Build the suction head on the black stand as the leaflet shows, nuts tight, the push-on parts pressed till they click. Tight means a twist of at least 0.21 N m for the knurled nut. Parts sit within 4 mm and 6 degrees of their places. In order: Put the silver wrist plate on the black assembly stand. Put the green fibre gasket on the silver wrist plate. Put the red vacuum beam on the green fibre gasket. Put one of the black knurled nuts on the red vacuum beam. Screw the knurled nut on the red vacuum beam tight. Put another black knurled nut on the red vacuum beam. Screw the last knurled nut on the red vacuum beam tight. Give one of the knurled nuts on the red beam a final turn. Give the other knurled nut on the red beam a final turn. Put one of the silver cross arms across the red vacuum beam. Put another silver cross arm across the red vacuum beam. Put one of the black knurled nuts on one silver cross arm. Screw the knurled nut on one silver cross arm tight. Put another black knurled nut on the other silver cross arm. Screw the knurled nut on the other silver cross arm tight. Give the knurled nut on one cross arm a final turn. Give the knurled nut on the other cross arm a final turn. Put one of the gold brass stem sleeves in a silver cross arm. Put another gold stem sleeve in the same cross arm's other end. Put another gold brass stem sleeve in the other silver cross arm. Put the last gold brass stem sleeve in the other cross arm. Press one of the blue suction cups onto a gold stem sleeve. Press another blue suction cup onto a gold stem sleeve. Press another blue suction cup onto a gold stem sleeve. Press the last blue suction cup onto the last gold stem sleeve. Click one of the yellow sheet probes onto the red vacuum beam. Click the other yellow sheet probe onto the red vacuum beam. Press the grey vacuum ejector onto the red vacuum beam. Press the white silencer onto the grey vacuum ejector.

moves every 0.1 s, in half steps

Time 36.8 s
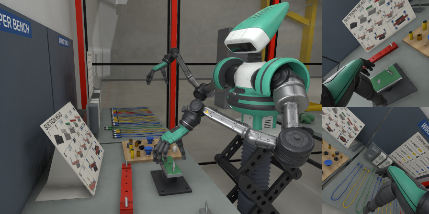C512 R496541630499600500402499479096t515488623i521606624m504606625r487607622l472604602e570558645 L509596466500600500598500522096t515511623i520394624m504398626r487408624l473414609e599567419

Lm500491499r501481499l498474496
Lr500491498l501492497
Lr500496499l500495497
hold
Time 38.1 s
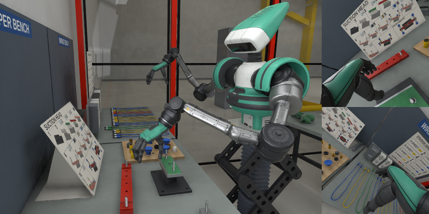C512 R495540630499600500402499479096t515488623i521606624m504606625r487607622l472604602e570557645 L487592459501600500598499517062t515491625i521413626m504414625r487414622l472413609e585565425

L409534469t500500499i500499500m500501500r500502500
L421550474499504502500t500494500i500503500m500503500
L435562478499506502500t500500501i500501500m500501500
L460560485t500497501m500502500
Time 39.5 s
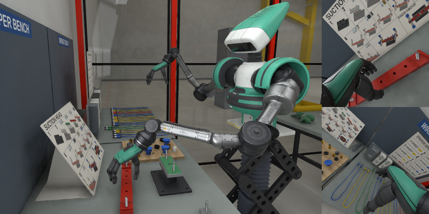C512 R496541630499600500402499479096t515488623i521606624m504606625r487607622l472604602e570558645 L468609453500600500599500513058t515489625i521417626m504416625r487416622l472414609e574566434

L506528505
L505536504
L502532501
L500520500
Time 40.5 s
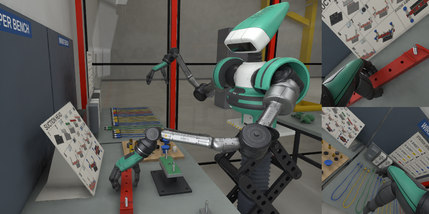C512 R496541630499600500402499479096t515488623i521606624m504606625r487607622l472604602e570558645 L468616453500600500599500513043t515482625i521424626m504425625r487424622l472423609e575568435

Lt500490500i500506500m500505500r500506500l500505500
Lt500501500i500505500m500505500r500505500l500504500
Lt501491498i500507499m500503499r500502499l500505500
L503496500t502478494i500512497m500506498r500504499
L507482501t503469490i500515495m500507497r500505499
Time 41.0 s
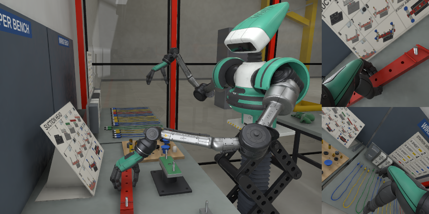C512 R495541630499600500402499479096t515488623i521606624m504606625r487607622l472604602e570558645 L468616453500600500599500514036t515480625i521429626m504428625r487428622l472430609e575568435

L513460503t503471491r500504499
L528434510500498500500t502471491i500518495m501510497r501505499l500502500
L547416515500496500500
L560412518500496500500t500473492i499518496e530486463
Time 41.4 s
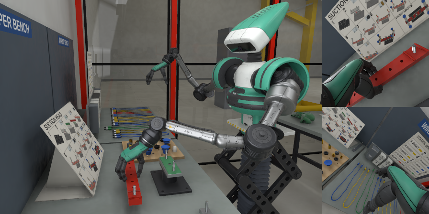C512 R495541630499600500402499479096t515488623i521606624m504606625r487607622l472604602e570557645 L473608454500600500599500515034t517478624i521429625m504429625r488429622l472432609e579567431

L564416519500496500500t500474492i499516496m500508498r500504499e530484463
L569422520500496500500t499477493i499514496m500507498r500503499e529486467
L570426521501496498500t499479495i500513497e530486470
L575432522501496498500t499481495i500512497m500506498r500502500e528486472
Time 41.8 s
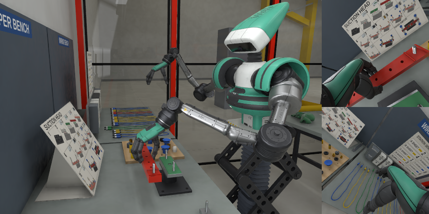C512 R495541630499600500402499479096t515488623i521606624m504606625r487607622l472604602e570557645 L488590459500600500598500518035t516479624i521429626m504429625r488429622l472433609e586564424

L579438523501496498500t499482496i500511498e529488474
L583456524500496497500t499483496i499510498m500505499e531492479
L579476523498496499500e536494481
L556506517e533500485
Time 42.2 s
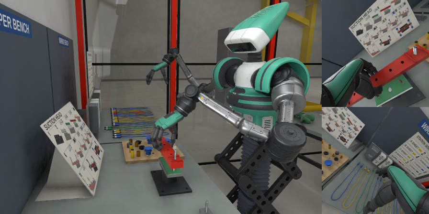C512 R495540630499600500402499479096t515488623i521606624m504606625r487607622l472604602e570557645 L503582463500600500598500521035t515479624i521429626m504429626r487429622l472433609e593562419

L528522507
L509520502
L500504500501500498500
hold
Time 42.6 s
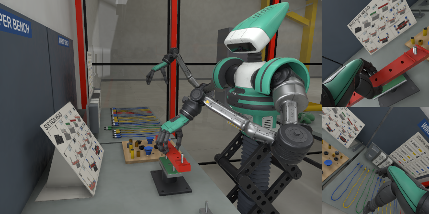C512 R495541630499600500402499479096t515488623i521606624m504606625r487607622l472604602e570558645 L509586464500600500598500521035t515479624i520429626m504429626r487429622l472433609e596563418

L502494501
Lt499484496
hold
hold
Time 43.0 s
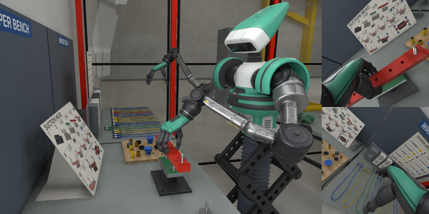C512 R495541630499600500402499479096t515488623i521606624m504606625r487607622l472604602e570558645 L509586464500600500598500521035t515479624i520429626m504429626r487429622l472433609e596563418

Lt499482496r500503499
L500498500503502500500
L503502500504504501500t500481496i500511498m500506498
L503502500
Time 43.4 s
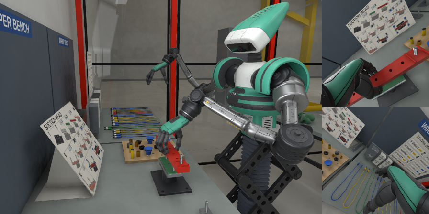C512 R495541630499600500402499479096t515488623i521606624m504606625r487607622l472604602e570558645 L509587465500600502598499520035t515479624i520429626m504429626r487429622l472433609e597563418

L501500498
L500500500
L500500500t500483496i500509497m501505498
L502500501t500484496r501502499
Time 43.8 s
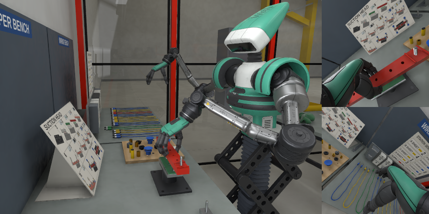C512 R495541630499600500402499479096t515488623i521606624m504606625r487607622l472604602e570558645 L509588464500600502598499519035t515479625i521430626m504429625r487429622l472433609e598563418

L502500501t499485497
L502502501t500481496i500510498
L502504501t500478494i500512497m500506498
L502504501t500477494m500507498
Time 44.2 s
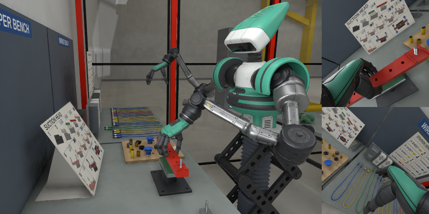C512 R495541630499600500402499479096t515488623i521606624m504606625r487607622l472604602e570558645 L509589464500600502598499520035t515479624i521429626m504429625r488429621l472433609e598564418

L502504501
L503504500
L503506500
L500506500t501479495r500502500
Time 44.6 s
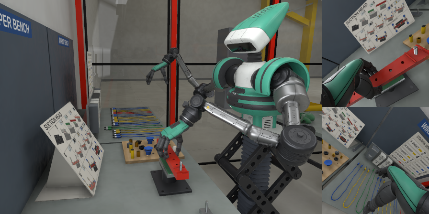C512 R495541630499600500402499479096t515488623i521606624m504606625r487607622l472604602e570558645 L509591464500600502598500520035t515479624i521429626m504429625r488428621l472433609e599564418

L500506500
L502504501
L502504501
L502504501
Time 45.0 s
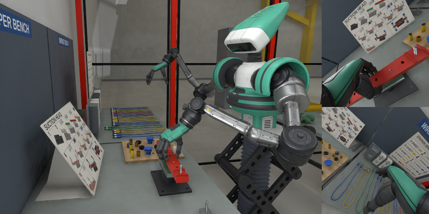C512 R495541630499600500402499479096t515488623i521606624m504606625r487607622l472604602e570558645 L509594464500600502598499519035t515479624i521429626m504429625r488428622l472433609e600565418

L500506500
L501506498
L502504501
L502502501
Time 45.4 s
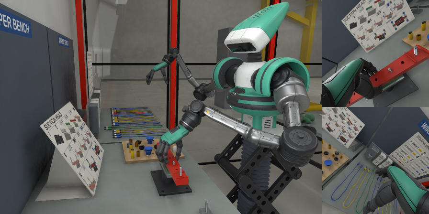C512 R495541630499600500402499479096t515488623i521606624m504606625r487607622l472604602e570558645 L509596464500600502598499519035t515479624i521429625m504429625r488428622l472433609e600565418

L502502501
L501500498
L500500500
hold
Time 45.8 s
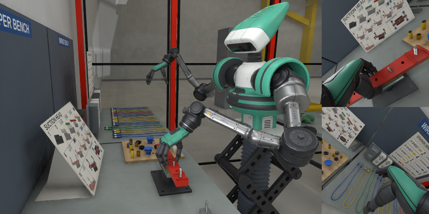C512 R495541630499600500402499479096t515488623i521606624m504606625r487607622l472604602e570558645 L509597464500600502598500520035t515479624i521429625m504429625r488428622l472433609e601566418

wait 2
L502500501t500489498i500506499m500503499r500501500
Lt500499500i500500501m500501500r500500501
Lt500501500i500499500m500499500r500499500l500499500
Lt500501500i500499500m500498500r500498500l500498500
Lt500502500i500498500m500498500r500497499l500497500
Lt500502500i500497500m500497500r500497500l500496500
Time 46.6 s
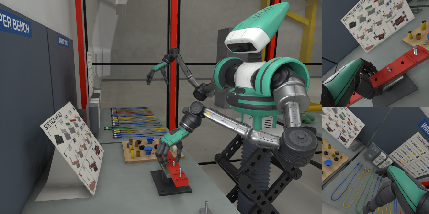C512 R496541630499600500402499479096t515488623i521606624m504606625r487607622l472604602e570558645 L509597465500600502598500519040t515481625i521427626m504426626r488426622l472431609e601566418

Lt500504500i500495500m500496500r500495500l500490500
Lr500497500l500490500
Lt500502500
hold
Lt500499500l501499500
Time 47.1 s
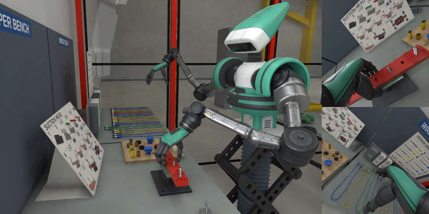C512 R496541630499600500402499479096t515488623i521606624m504606625r487607622l472604602e570558645 L509597465500600502598500519048t515485625i521422626m504422626r488422622l472420609e601566418

hold
L500492500
L500478500
L500466500
L500464500
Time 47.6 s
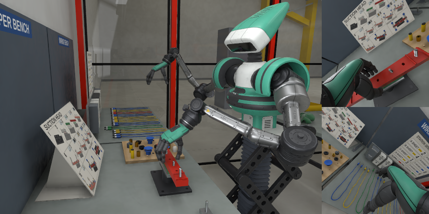C512 R496541630499600500402499479096t515488623i521606624m504606625r487607622l472604602e570558645 L509593464500600502598500520047t515484625i521422626m504422626r488422622l473419609e600565418

L500474500
L500488500
hold
hold
Lt500501500i499499500
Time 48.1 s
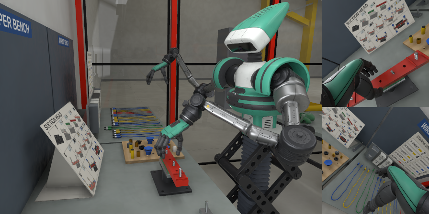C512 R496541630499600500402499479096t515488623i521606624m504606625r487607622l472604602e570558645 L509590464500600502598500520047t515484625i521422626m504422626r488422622l473419609e599564418

Lt500507501i498492501m500510495r500506498l500502500
Lt500517501i496482500m501524480r500523487l502517497
Lt500523499i495478498m502529462r501534468l506536482
Lt500520497i496482497m502521462r502528454l506537461
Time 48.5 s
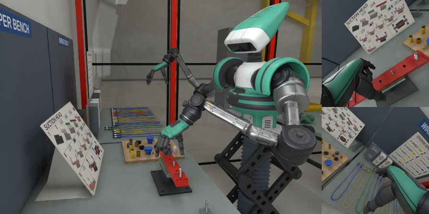C512 R496541630499600500402499479096t515488623i521606624m504606625r487607622l472604602e570558645 L509590464500600502598500519060t515501626i517404626m505448603r488447606l476441604e599564418

Lm501509473r501514464l502521459
Lr501503483l500503474
Lm500501494l501499489
Lm500500497r501499495l501500496
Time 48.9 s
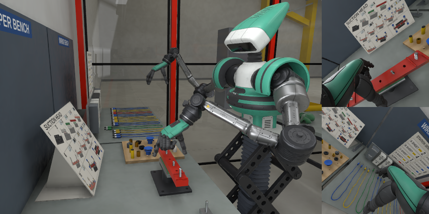C512 R496541630499600500402499479096t515488623i521606624m504606625r487607622l472604602e570558645 L509590464500600502598500519071t515512623i515394624m506457575r490461570l479461562e599564418

L499490504t501489502i500505502l501500497
L496474515t501484502i500510502
L484462536t500485501i500511501l500500499
L472462562t500489500i500512500
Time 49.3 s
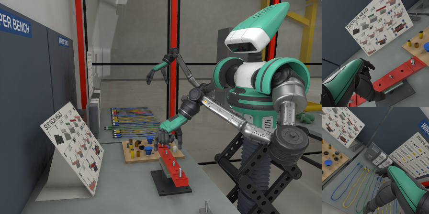C512 R496540630499600500402499479096t515488623i521606624m504606625r487607622l472604602e570558645 L507585470500600502598500519049t515496625i515406626m506457574r491460566l479461560e594565420

L462470580t500490500i500510500
L459480591t500487500i500511500
L458488595t500489500i500511500e418500565
L458494595t500497500i500511500
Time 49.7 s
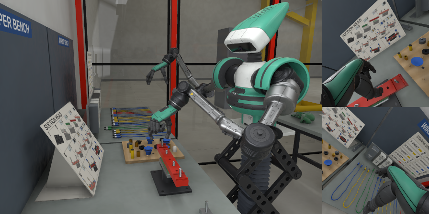C512 R495541630499600500402499479096t515488623i521606624m504606625r487607622l472604602e570558645 L498581489500600502598499519029t515482625i515421626m506457574r491460566l479461559e577567433

L458500592t500499500i500505500
L459504594500500500500t500499499i500503499
L459510594t501488498i501512498m500500498r499500498l500500498
L458516592499498502500t500499500i500502500m500500501r499500500l501500500
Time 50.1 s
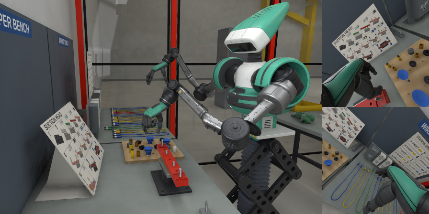C512 R496541630499600500402499479096t515488623i521606624m504606625r487607622l472604602e570558645 L490582509501600501598499520018t516477624i516431624m506457573r490460565l479461558e564566449

L458524592t500492499i500508499m500500499r500500499l500500499
L459528591t499504501i499495501m500500501r500500501l500500501
L462538588
L463546583499500502500e479484570
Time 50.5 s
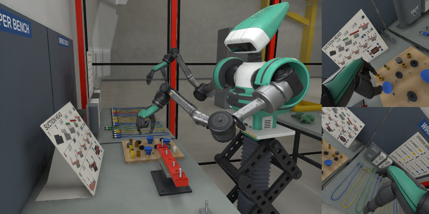C512 R496541630499600500402499479096t515488623i521606624m504606625r487607622l472604602e570558645 L481589528501600500598499520022t515479625i515427626m506457574r490460566l479461559e557564466

L468558574e477472553
L473568561e478466539
L480570540e484474526
L489558520e490484512
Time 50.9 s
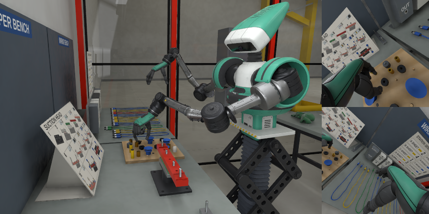C512 R495541630499600500402499479096t515488623i521606624m504606625r487607622l472604602e570557645 L477601539501600499598500520024t515480625i515426626m506457574r490460566l479461559e553558476

L496540505e494494501
L500518500e497498497
hold
L500500500
hold
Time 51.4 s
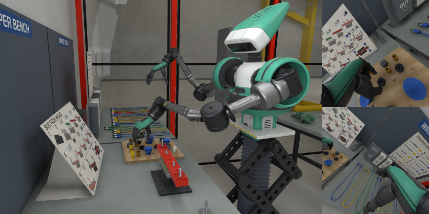C512 R496541630499600500402499479096t515488623i521606624m504606625r487607622l472604602e570558645 L476606540500600500598500520024t515480625i515426626m506457574r490460566l479461559e552557476

hold
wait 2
L503514500500498500500e498496499
L506526502e497492497
L504532501e494490498
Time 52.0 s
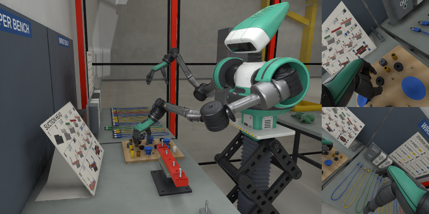C512 R496541630499600500402499479096t515488623i521606624m504606625r487607622l472604602e570558645 L477609540500600500598500521024t515480625i515426626m506457574r490460566l479461559e552556476

L503528500e494488498
L500516500
L498504499
hold
